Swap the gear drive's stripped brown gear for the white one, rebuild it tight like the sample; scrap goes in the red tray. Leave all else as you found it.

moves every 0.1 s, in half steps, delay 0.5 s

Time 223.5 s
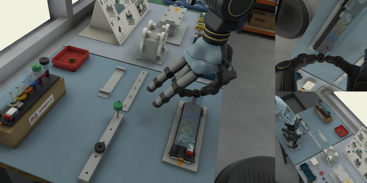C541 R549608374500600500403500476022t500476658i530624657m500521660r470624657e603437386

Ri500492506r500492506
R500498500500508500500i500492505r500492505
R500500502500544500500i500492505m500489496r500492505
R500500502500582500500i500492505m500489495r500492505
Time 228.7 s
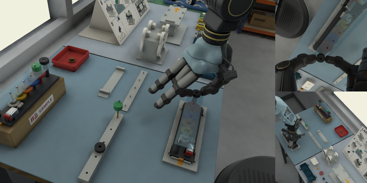C541 R549608375500600500403500476021t500475657i530620661m500520658r470618663e603437386

R500500502500606502500t500507497i500492505
R500500500500604502500i500492504
R502500500500604500500
R502500502500606500500
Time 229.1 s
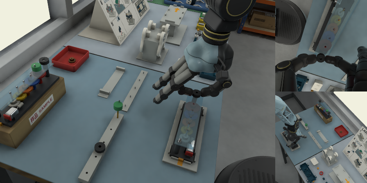C541 R549608375501600500400501507020t500477657i530610668m500520659r470607671e603436382

R502500502500606500500i500496502
R502500500500604500500
R502502500500604500500
R502500500500604500500
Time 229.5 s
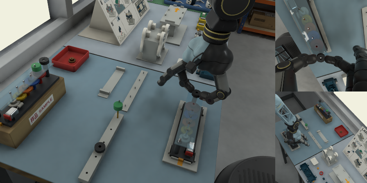C541 R549608375500600500435500576020t500477657i530601674m500519659r470608670e601435372

R502500500500604500500e494502460
R502502500500606500500
R502502500500606500500
R502500498502604500500
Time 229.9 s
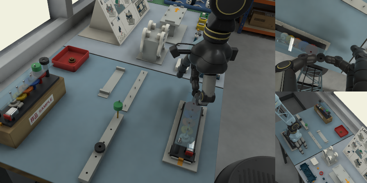C541 R549608375500600499507501600020t500477657i530596676m500520659r470608670e600435363

R502500498502604500500
R502500498500598500500t500506498m500492497
R500500500500564500500t500502499m500497499
R500502500500526500500t500499500m500500499
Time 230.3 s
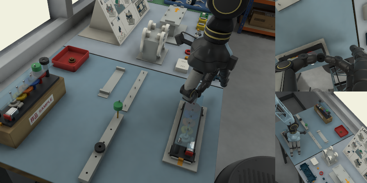C541 R550608375500600499576501565019t500477657i530594677m500519659r470608670e599436355

Rm500501500
R502500500500492500500t500499500
R500500500500456500500t500499500m500501500e505494528
R500500502500416500500t500497500m500503500
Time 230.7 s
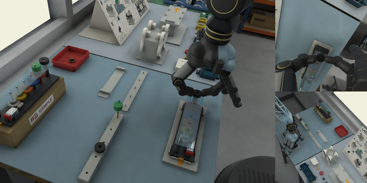C541 R550608375499600500600501495020t500477657i530594677m500519659r470608670e597437344

R500500504500398500500t500495500i500510495m500506500r500505496
R500500502500394500500t500495500i500517491m500506500r500509494
R498500500500394500500t500497500i500523486m500504500r500509493
R498500502500394500500t500499500i500519487r500511491
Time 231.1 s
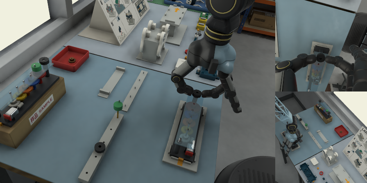C541 R550608375499600500599501485023t500475658i530594677m500521659r470608670e597438342

R498498502500396500500m500500501r500509493
R498498500500396500500i500507494
R498500500500396500500i500504496r500503497e507498552
R500500500500396500500r500501499
